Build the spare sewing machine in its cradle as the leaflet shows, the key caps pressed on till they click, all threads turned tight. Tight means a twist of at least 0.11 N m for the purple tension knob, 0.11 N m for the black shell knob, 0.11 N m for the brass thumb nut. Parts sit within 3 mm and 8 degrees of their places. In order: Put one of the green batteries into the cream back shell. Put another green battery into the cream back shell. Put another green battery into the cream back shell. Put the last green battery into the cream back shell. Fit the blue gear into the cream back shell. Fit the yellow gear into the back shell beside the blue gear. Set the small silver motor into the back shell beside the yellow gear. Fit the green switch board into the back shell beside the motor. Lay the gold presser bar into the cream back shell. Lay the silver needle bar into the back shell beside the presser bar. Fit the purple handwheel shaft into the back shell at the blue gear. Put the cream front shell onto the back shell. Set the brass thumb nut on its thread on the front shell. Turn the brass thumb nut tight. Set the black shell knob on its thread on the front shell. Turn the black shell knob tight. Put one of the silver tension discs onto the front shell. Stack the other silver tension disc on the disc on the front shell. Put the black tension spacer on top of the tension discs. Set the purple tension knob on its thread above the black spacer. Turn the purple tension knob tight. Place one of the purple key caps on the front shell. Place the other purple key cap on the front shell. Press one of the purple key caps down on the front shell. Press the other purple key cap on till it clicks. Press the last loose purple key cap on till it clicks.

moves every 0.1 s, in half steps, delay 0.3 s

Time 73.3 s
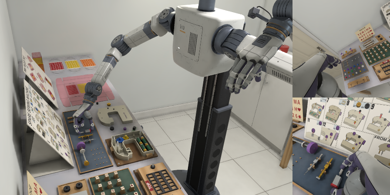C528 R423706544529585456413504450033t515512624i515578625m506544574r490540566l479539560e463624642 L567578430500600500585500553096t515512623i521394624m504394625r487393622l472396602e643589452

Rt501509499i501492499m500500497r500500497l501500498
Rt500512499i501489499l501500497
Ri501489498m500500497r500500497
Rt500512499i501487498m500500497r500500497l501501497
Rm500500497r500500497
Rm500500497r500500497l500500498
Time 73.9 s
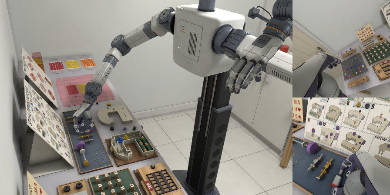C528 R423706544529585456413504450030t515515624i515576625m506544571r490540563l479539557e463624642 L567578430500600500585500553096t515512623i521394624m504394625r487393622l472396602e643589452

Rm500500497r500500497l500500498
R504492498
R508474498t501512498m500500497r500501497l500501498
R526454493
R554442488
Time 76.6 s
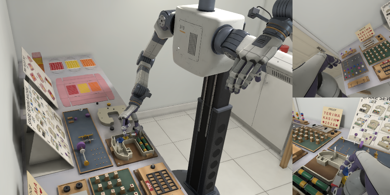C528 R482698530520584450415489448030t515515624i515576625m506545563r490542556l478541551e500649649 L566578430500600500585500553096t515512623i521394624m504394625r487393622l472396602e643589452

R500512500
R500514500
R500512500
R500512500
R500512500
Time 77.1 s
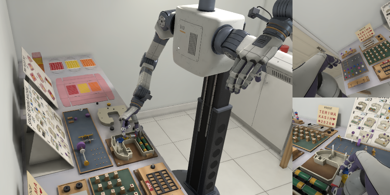C528 R482700530518584449413489452030t515515624i515576625m506545563r490542556l478541551e504650648 L567578430500600500585500553096t515512623i521394624m504394625r487393622l472396602e643589452

R502510499
R503508501
R503506501
R501506502
R501504502
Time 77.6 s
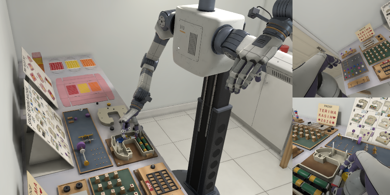C528 R482703530518584449413489452030t515515624i515576625m506545563r490542556l478541551e505651648 L567578430500600500585500553096t515512623i521394624m504394625r487393622l472396602e643589452

hold
hold
Rt502510499i501489498r500501500
Rt501504500i501495500
Rt500499500i500501500r500499500
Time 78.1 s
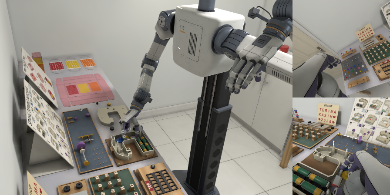C528 R482704530518584449413489452030t515515624i515576625m506545563r490542556l478541551e506651648 L566578430500600500585500553096t515512623i521394624m504394625r487393622l472396602e643589452

Rt499497500i500503500r500499500
Rt500496500i500504500
R500498500t500497500
Rt500499500i500503500m500499503r500499502l500499501
Rt500501500m500500506r500497503l500499504
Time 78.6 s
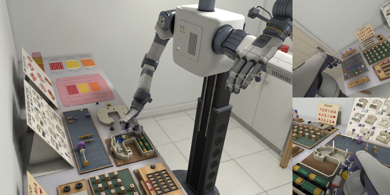C528 R483704530518584449413489452035t515512624i515579625m506545563r490542556l478541551e506651648 L567578430500600500585500553096t515512623i521394624m504394625r487393622l472396602e643589452

Rm500500506r500499506l500499503
Rm500500506r500500504l501499505
R500498500m500499505r500499503l501499504
R500482500m500499504r500500502l501499504
R500464500r500500502
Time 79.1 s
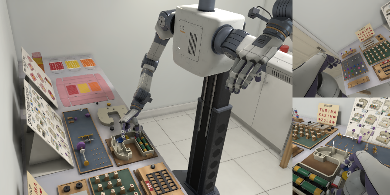C528 R483703530518584449413489452036t515512624i515582625m506544570r490540561l478540555e506651648 L567578430500600500585500553096t515512623i521394624m504394625r487393622l472396602e643589452

R500454500r500500502
R500458500m500500501r500500502e483490506
R502472499e486492503
R500488500r500501501
R500498500
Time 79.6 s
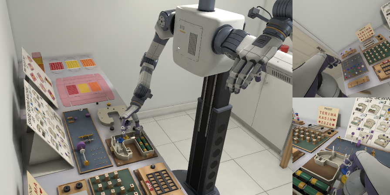C528 R483696530518584449413489452036t515512624i515582625m506543574r490539565l479539559e503650650 L567578430500600500585500553096t515512623i521394624m504394625r487393622l472396602e643589452

hold
hold
R501484506501496502500t500505500i500495500
R500468513505488504500
R500466527514472511500t500505500i500495500
R500474540525456519500t500502500
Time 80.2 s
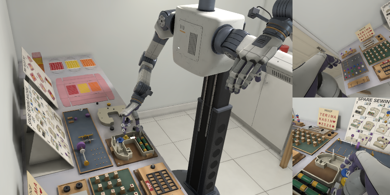C528 R483694530518584449413489452035t515512624i515582625m506543574r490540566l479539559e502648650 L567578430500600500585500553096t515512623i521394624m504394625r487393622l472396602e643589452

R503486546533444526500t500506499i500493499m500500498r500500499l500500499
R503494546538440530500t500501500i500498500m500501500r500500501l500500501
R506502542540438534500i500501500r500500501
R507510544537442533500m500500501l500500501
R505530554529456526500
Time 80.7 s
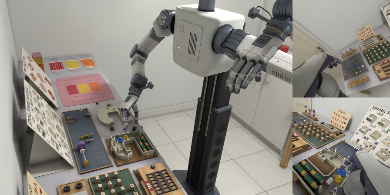C528 R483688540517594472435489425024t515519624i515573625m506543573r490540565l479539559e482635655 L566578430500600500585500553096t515512623i521394624m504394625r487393622l472396602e643589452

R505548563517472516500
R503550555507486510500
R502538539503492505500
R502520517501496502500
hold
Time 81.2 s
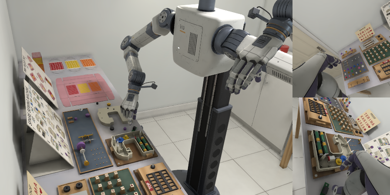C528 R484695554501600499469500405026t515518624i515576625m506543574r490540566l478539560e477627658 L566578430500600500585500553096t515512623i521394624m504394625r487393622l472396602e643589452

hold
R500500500
hold
R504510500t500505500i500495500
R511528495500502500500e506516490
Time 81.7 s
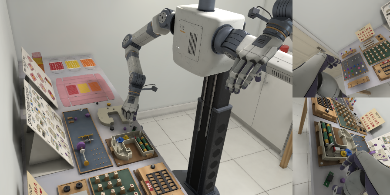C528 R484699557499600500472500404026t515518624i515576625m506543574r490540566l478539560e477626659 L566578430500600500585500553096t515512623i521394624m504394625r487393622l472396602e643589452

R512540494t500505500i500495500
R509538495t500504500i500495500
R504526500t500504500i500495500
R501512502t500504500i500495500
Rt500504500i500495500
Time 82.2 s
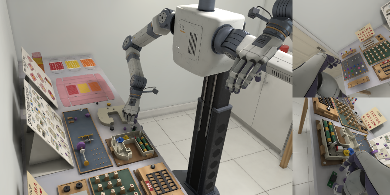C528 R486704556499600500471500404019t515523624i515571625m506543574r490540566l478539560e479630657 L566578430500600500585500553096t515512623i521394624m504394625r487393622l472396602e643589452

Rt500504500i500495500
Rt499504500i500495500
Rt499504500i500495500
Rt500504500i501495500
Rt500505500i500494500
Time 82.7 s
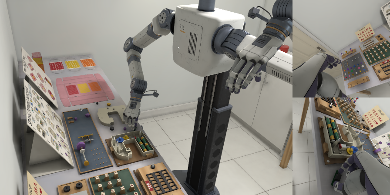C528 R486707557499600500471500404009t516529624i516563626m506543574r490540566l478539560e480630657 L566578430500600500585500553096t515512623i521394624m504394625r487393622l472396602e643589452

Rt500503499i500497499r500500499
Rt501507497i501493497m500500498r500500498l501501498
Rt501512496i502489495m500500497r500500497l501500497
Rm500500497r500500497l501500497
Rm500500497r500500497l501500497
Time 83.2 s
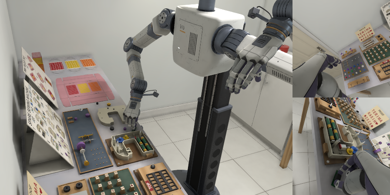C528 R486706556499600500471500404005t515531625i516559626m506543574r490540566l478539560e480630657 L567578430500600500585500553096t515512623i521394624m504394625r487393622l472396602e643589452

Rm500500497r500500497
Rm500500497r500500497l500500498
R500498500m500500497r500500497l500500498
R501484497
R501464493500502500500m500500497r500501497l500501498
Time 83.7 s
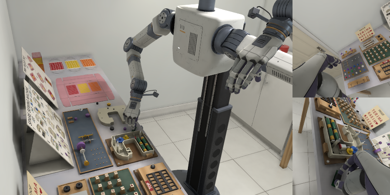C528 R486707556499600500471500404004t515532624i516558625m506544569r490540561l479539556e480630657 L567578430500600500585500553096t515512623i521394624m504394625r487393622l472396602e643589452

R504446478500508500500
R507438465500518500500m500500497l500501498
R508452460500540500500
R509472464500560500500t502512497m500501498r499501499l500501499e542566456
R509490469500572500500e559578445
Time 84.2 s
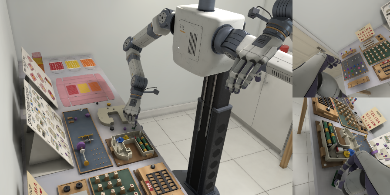C528 R486699554499600500467500405004t515532624i516558625m507544565r490541557l479540553e479631656 L566578430500600500585500553096t515512623i521394624m504394625r487393622l472396602e643589452

R506496468500574500500e567580434
R507502470501570502500r500502499e569574429
R506504472501562502500e565560429
R506512472501548502500e551544438
R504516473501532502500
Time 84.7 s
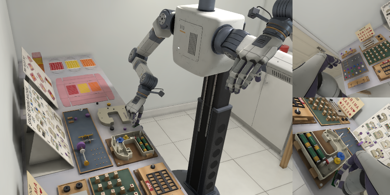C528 R488693545500600500424500435004t515533624i516559625m507545563r490542556l478541551e492649642 L567578430500600500585500553096t515512623i521394624m504394625r487393622l472396602e643589452

R504514482501516502500
hold
hold
R500500500
hold
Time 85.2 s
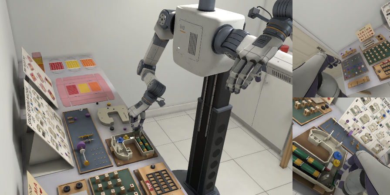C528 R489696539499600500408499461004t515533624i516559625m507545563r490543556l478541551e501655632 L567578430500600500585500553096t515512623i521394624m504394625r487393622l472396602e643589452

R500502500499500498500
R502506499496502497500
R503510501496504497500
R503512501
R502512499
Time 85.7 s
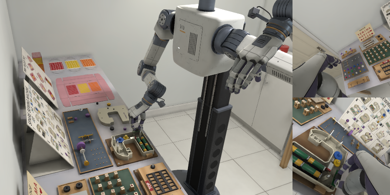C528 R490696539500600500408500461004t515533624i516559625m507545563r490543556l478541551e501655632 L567578430500600500585500553096t515512623i521394624m504394625r487393622l472396602e643589452

R500512500
R500512500
R500512500
R500512500
R500508500
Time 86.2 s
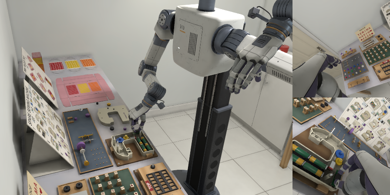C528 R490699539500600499407500463004t515533624i516559625m507545563r490543556l478541551e502656633 L567578430500600500585500553096t515512623i521394624m504394625r487393622l472396602e643589452

hold
hold
Rt500508498i501493498
R500498500t500502499i500498499
Rt500499500i500501500
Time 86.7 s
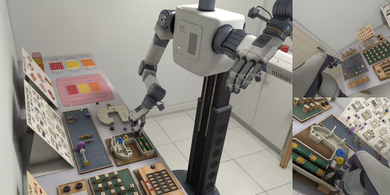C528 R490701539500600499407500463004t515533624i516559625m507545563r490543556l478541551e502656633 L567578430500600500585500553096t515512623i521394624m504394625r487393622l472396602e643589452

R500496500t500496500i500503500
R500488500
R500482500
R500486500i499502500m500498503r500498503l500499502
Rm500498505r500497504l501498505
